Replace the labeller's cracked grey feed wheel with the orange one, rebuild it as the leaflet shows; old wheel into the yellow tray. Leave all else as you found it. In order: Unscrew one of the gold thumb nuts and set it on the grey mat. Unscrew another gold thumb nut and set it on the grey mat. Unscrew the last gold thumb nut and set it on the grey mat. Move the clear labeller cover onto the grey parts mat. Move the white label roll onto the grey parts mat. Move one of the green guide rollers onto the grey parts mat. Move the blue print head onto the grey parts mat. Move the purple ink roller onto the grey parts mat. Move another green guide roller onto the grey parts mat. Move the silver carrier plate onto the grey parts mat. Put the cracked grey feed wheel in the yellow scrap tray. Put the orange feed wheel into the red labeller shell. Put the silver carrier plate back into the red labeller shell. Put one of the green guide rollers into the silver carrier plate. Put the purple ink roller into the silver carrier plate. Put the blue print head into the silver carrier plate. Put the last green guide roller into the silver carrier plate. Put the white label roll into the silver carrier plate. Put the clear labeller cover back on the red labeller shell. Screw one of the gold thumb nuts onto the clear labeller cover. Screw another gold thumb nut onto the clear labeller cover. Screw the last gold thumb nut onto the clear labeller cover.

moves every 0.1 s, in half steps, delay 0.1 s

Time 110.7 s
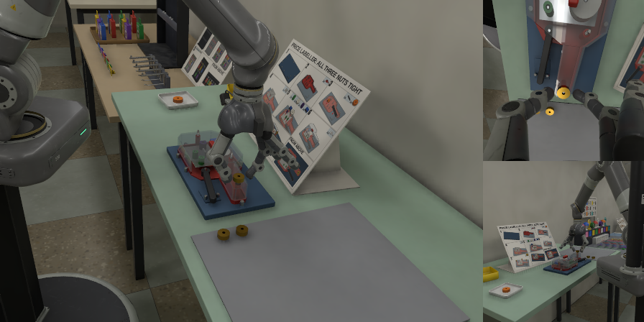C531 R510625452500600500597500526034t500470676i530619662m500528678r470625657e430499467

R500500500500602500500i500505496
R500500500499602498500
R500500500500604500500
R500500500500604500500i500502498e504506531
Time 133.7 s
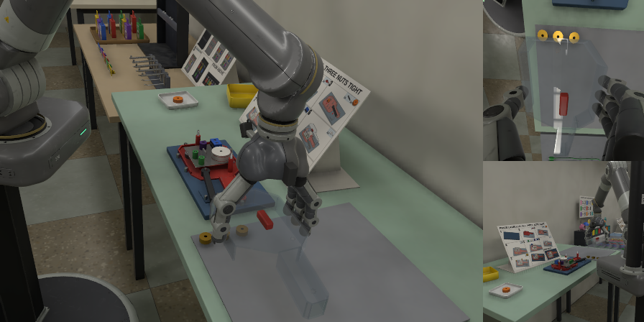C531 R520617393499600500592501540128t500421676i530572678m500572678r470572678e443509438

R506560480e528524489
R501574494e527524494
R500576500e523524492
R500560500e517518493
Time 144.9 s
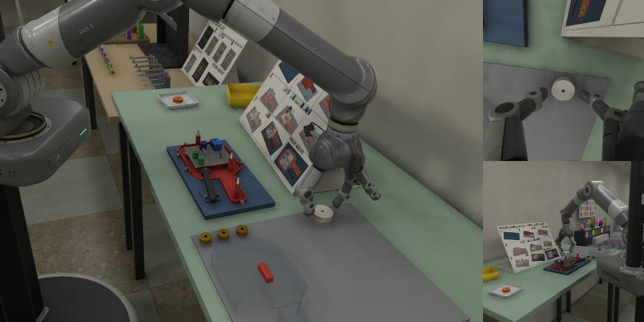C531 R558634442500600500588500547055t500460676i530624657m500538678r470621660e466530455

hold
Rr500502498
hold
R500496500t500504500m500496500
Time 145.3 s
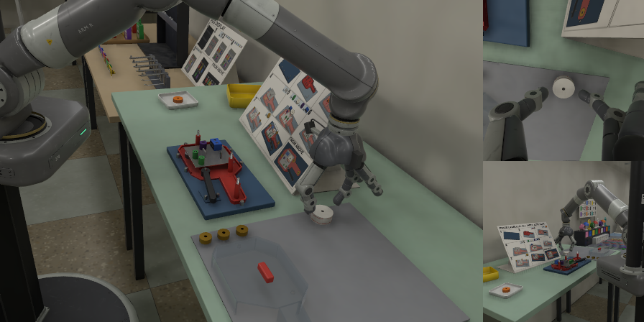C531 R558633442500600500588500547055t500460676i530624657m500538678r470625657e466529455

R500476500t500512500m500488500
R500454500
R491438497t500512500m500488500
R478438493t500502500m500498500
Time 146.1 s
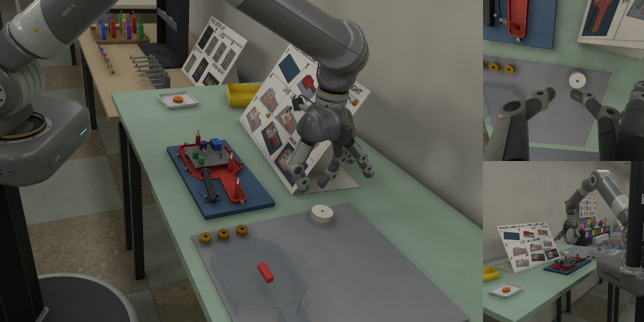C531 R543618436500600500588500548027t500474675i530622660m500524678r470623658e452514453

R377498492t500502500i500502498m500496499r500501500
R379500527t500506499i500499500m500492498r500494505
R394500565t500501500i500503497m500499500r500499500
R408500589t500504499i500502498m500495499r500499501
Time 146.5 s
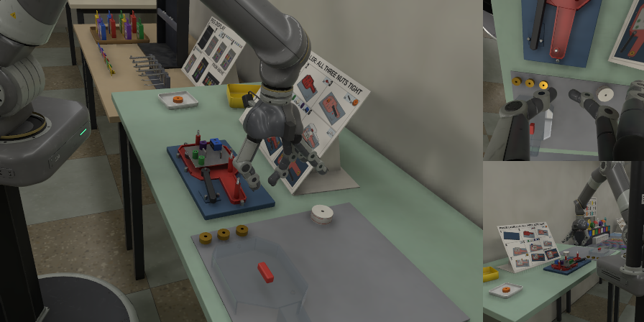C531 R517618441501600500588499547017t500477675i530618663m500517676r470620661e432500455

R415500601t500499501i500508493m500505502r500504496
R419500603501498502500i500505496
R422500604i500505496
R424500600
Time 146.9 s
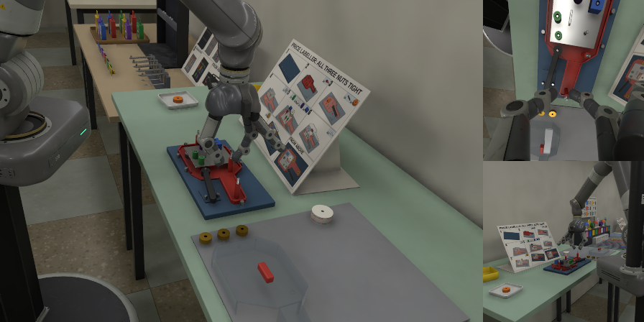C531 R499618464501600500588499548021t500477676i530624658m500521678r470620661e417493461

R437506582r500503497
R452516562i500501499r500503497
R472530537i500502498r500503497
R486538519r500503497
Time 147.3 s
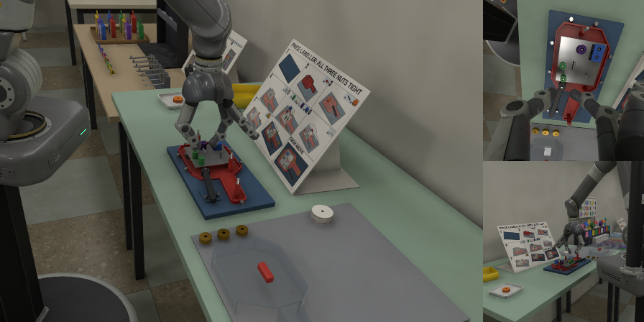C531 R488622478501600500588499548022t500476676i530623659m500522678r470618663e411492464

R495528508r500503497
hold
R499500498500500500500
hold
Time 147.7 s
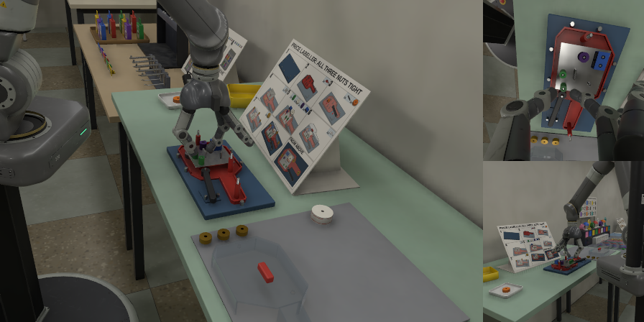C531 R487626479500600500588500548022t500476676i530623659m500522678r470616665e413492464

R500502500
R502514499r500506495
R502526499
R499530498
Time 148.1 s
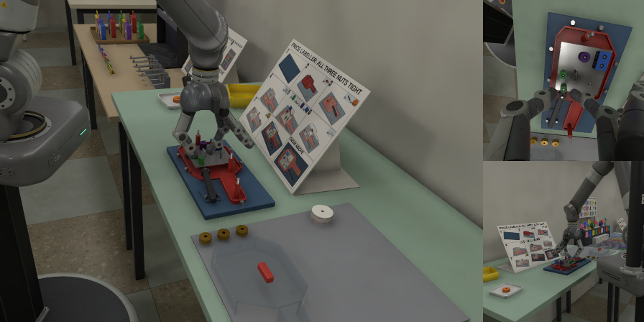C531 R487629479500600500588500548022t500476676i530623659m500522678r470617664e416493465

R499524498r500505496
R500512500r500505496
Rr500505496
Rr500504496
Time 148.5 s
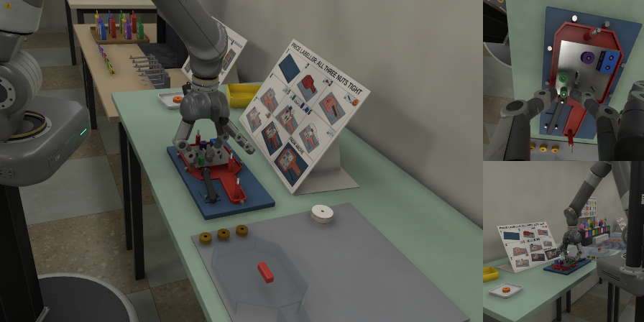C531 R487632479500600500588500548022t500476676i530623659m500522678r470622660e418494465

Rr500503497
Rt500505500i500502498m500495500
hold
Rt500505500m500494500
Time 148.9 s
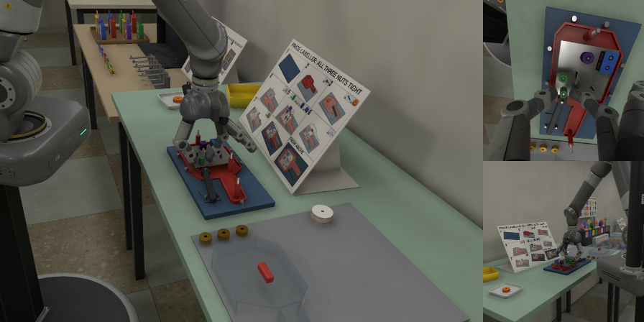C531 R487632479500600500588500548017t500479676i530622659m500519678r470624657e418494465

Rt500505500m500494500
Rt500503499i500502498m500495498r500499501
Rt500506498i500499500m500490496r500495505
Rt500509496i500495504m500485493r500493506
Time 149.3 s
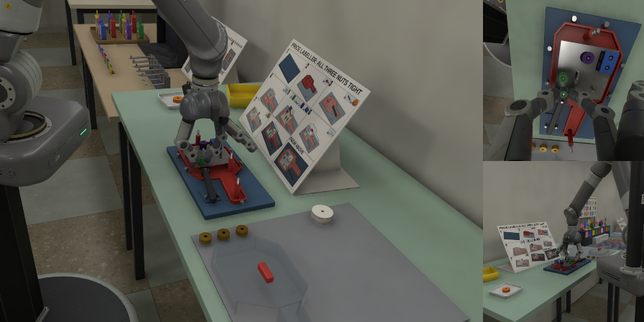C531 R487632479500600500588500548011t500482676i530621661m500516678r470624658e418494465

Ri500493506m500486494r500493506
Rt500510496i500494505m500486494r500492506
R500492500i500495503r500492506
R500482500i500495503r500492506
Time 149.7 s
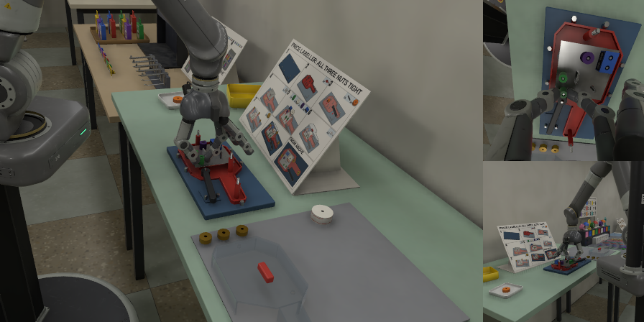C531 R487631479500600500588500548009t500483675i530611668m500515678r470614665e417494465

R500478500i500497502r500492505
R499474498r500492505
R501462497
R507450493r500493504
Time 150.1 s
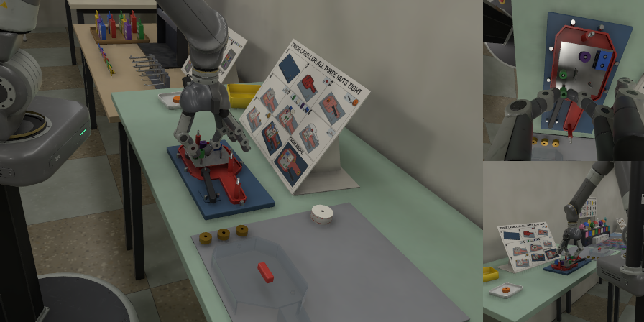C531 R487625479500600500588499548009t500483675i530605672m500515678r470605671e413492464

R521460477
R538478459
R553492442r500497501
R567498427
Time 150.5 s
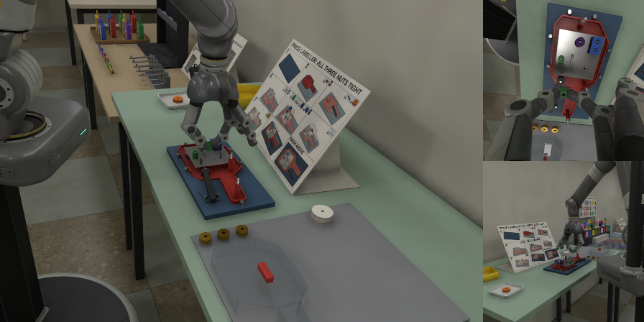C531 R495618470500600500588500548009t500483675i530605672m500515678r470600674e414492462

R577502416r500497501
R583502412r500496501
R586500413e571530487
R591500416499498498500
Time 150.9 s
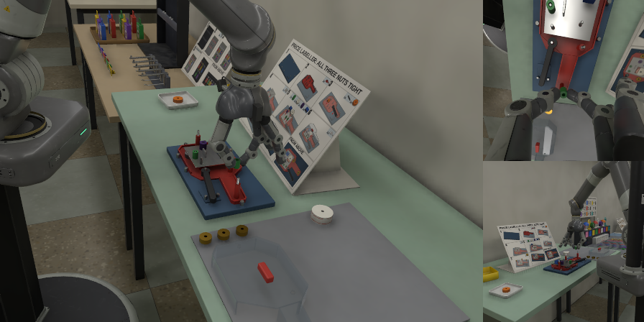C531 R513619451500600500588500548009t500483675i530605672m500515678r470595676e429498459

R598500426499496498500
R604500432499496498500
R608500439499496498500
R608502446499496498500
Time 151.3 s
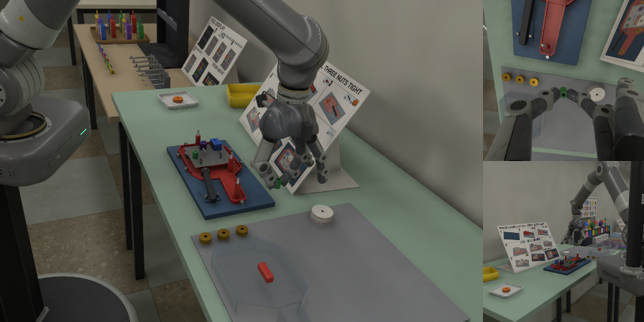C531 R536618435499600500586501551009t500483675i530606672m500515678r470595676e448510453

R594506458501496497500
R573512469
R547532481499498498500
R528556491
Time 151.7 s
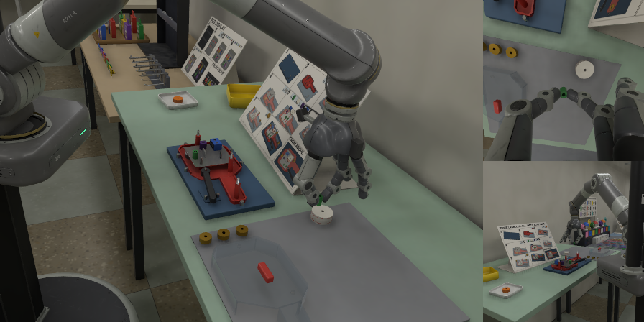C531 R552622428499600500585501553009t500483675i530606672m500515678r470595676e461524448

R512572497
R503574498
R500560500
R498540501
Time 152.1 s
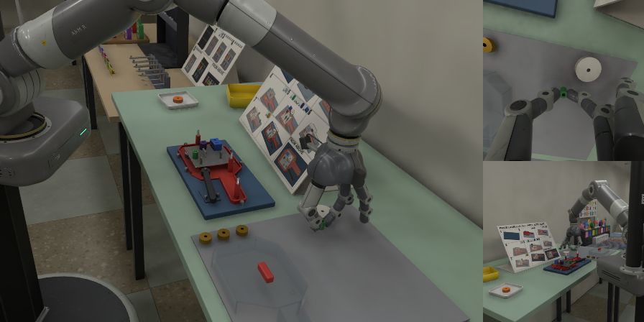C531 R554638427499600500585501553009t500483675i530606672m500515678r470595676e466530447

R498518501
hold
hold
hold
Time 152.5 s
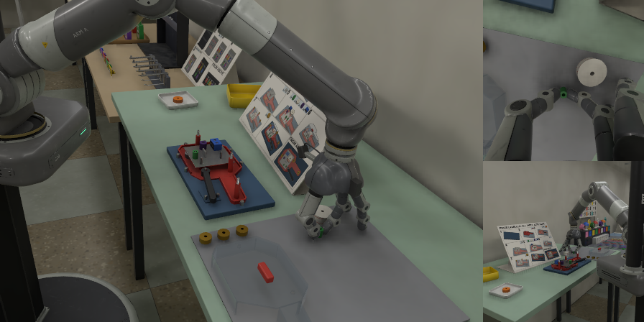C531 R554640427500600500585500553009t500483675i530606672m500515678r470595676e466531447

Rt500505499i500501499m500493498
Rt500501500i500501500m500499500
Rt500498500m500501500
Rt500497500i500502499m500503500
Rt500496499m500504499
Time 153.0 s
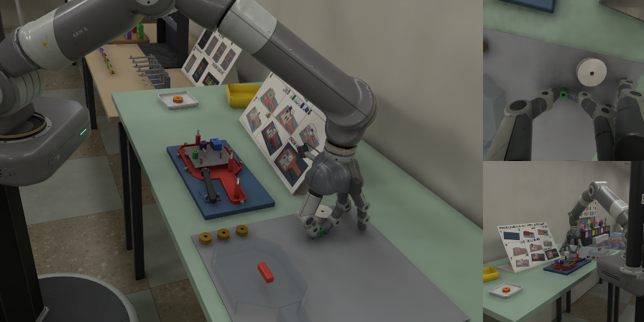C531 R554640427500600500585500553013t500481676i530605672m500517678r470595676e466531447

Rt500496500r500502499
Ri500505497m500503500r500509496
Ri500510493r500515492
R500492500i500512491m500502500r500521488
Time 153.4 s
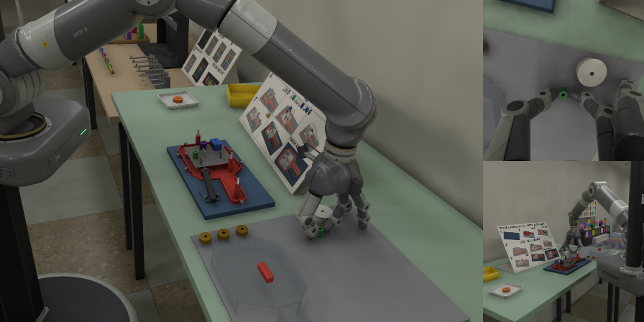C531 R554640427500600500585500553020t500477676i530610669m500520678r470602672e466531447

R498480501t500499500i500508494m500501500r500519487
R498472501i500505496r500515489
R500472500t500499500i500505496r500509493
R502478499i500505496r500505496
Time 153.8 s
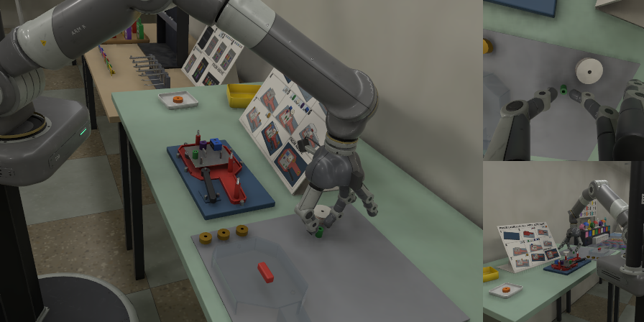C531 R554635427500600500585500553021t500477676i530617664m500521677r470622659e465529447

R500490500i500505496
Ri500505495r500501499
R500500500i500504496
Ri500504496
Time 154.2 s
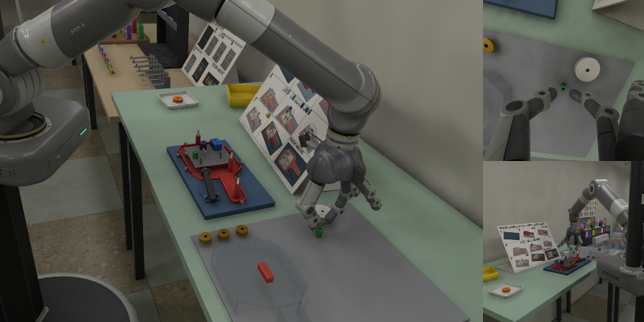C531 R554633427500600500585500553022t500476676i530620661m500521677r470624657e465528447

R500488500t500491500m500509500
R500468500t500490500m500510500
R496450501
R491440501500498500500
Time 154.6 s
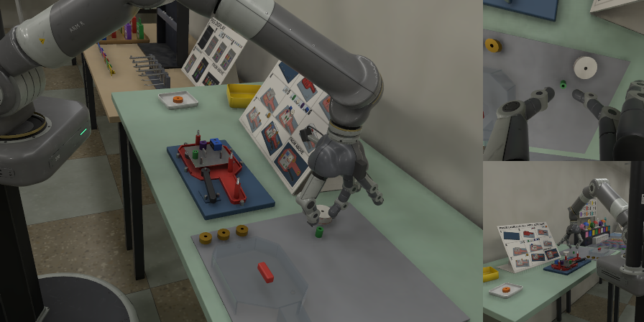C531 R554627427500600500585500553038t500468676i530621660m500530678r470624657e463526448

R481444503500482500500
R464464507500456500500i500505496
R446482509500430500500
R433492515500406500500
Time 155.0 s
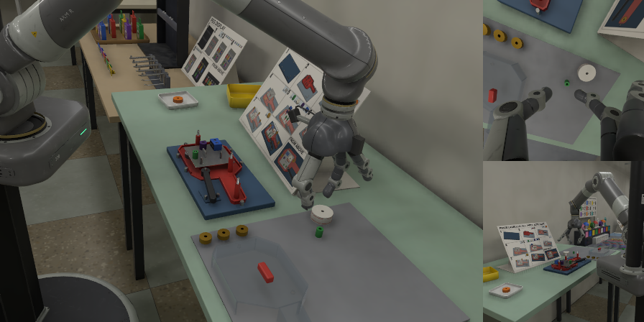C531 R546618429501600500563500578041t500466676i530624658m500531678r470624657e454517447

R427498527500396500500i500501499
R425500547501394502500
R430500565499402503500
R438500577498418501500
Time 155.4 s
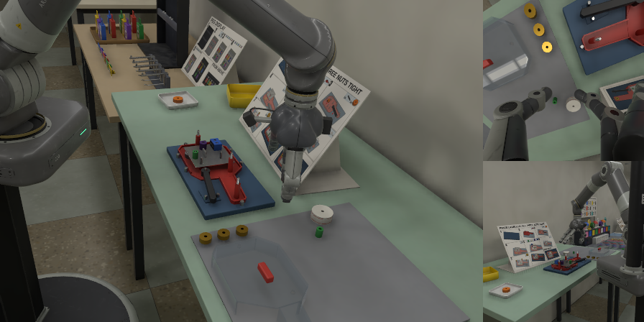C531 R530618438501600500488500599041t500466676i530625657m500531678r470624657e441506446

R442500586498442501500
R445500596501472502500
R445500603
R443500607
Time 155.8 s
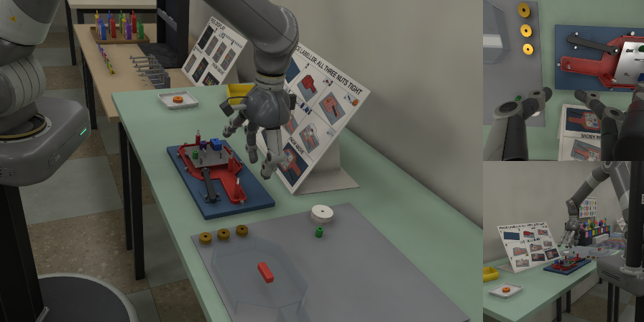C531 R517618459501600500461500592041t500466676i530625657m500531678r470624657e432500452

R441498608
R440498606
R442500605
R444500604
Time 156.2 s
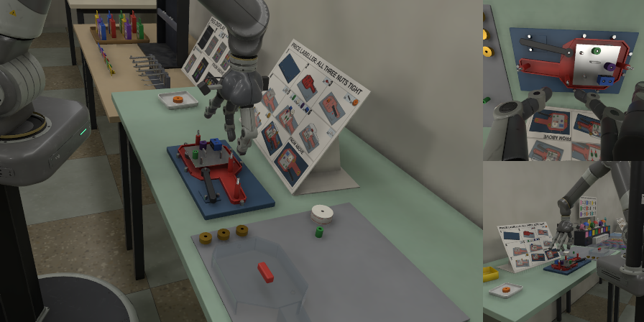C531 R504618483501600500462501593041t500466676i530625657m500531678r470624657e424496460

R450504592
R461512571
R474526548
R488538525
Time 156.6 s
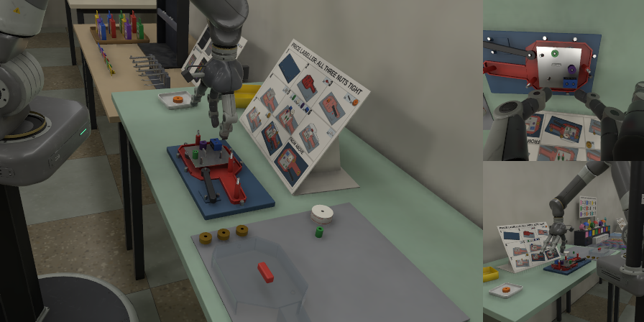C531 R496621500501600500462501593041t500466676i530625657m500531678r470624657e423495464

R495532510
R498514501
hold
hold
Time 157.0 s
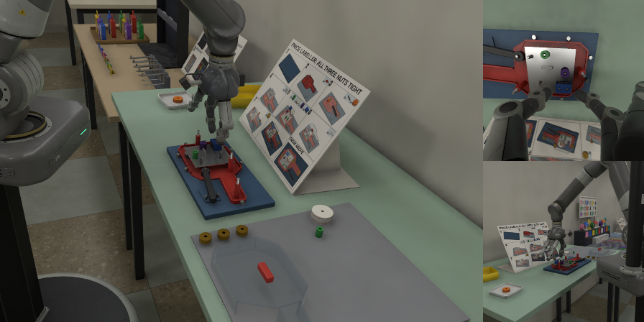C531 R495625501500600500462500592041t500466676i530625657m500531678r470624657e425496465

hold
hold
R501514502
R501530502
R501532502
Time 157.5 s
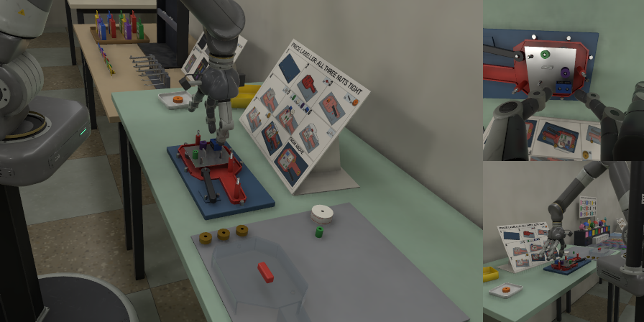C531 R495628501500600500462500592041t500466676i530625657m500531678r470624657e427497465

R500524500
R499512498
hold
hold
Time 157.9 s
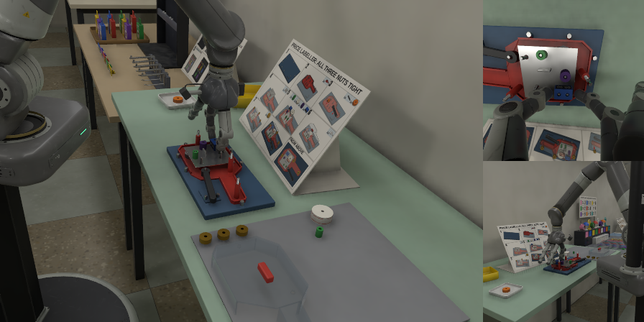C531 R495632501500600500462500592041t500466676i530625657m500531678r470624657e429498465

hold
Rt500505500m500496500
hold
hold
Rt500505500m500496500
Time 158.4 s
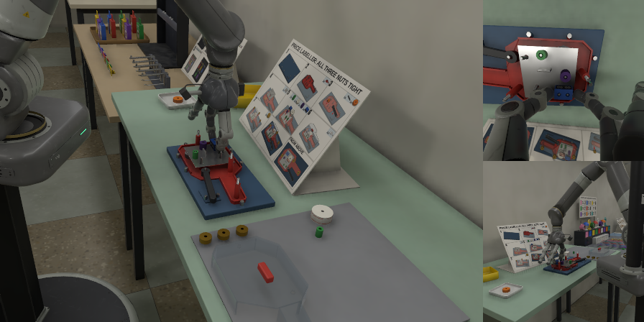C531 R495632501500600500462500592034t500470676i530625657m500528678r470624657e429498465

Rt500504500m500496500
Rt500501500
Rt500502499i500499501m500496499r500499501
Rt500506498i500495504m500491497r500493506
Rt500510497i500493506m500486496
Ri500493506m500487496r500492506
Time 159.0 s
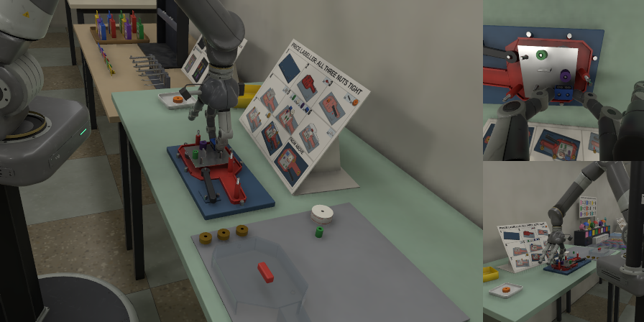C531 R495632501500600500462500592030t500473676i530621660m500525677r470620661e429498465

R500496500t500510497i500492506m500486496r500492506
R500486500i500492506r500492506
R500480500i500492506r500492505
R500478500i500492505r500492505
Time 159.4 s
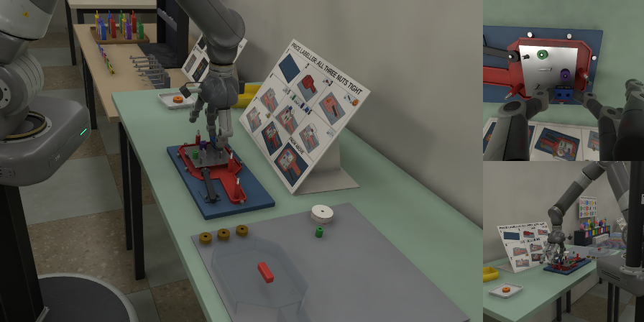C531 R495630501500600500462500592029t500473675i530612667m500525678r470611668e428498465

R500470500498502501500i500492505r500492505
R502458499498504501500i500493504r500492505
R504458495500518500500i500493504r500492505
R508470487500546500500
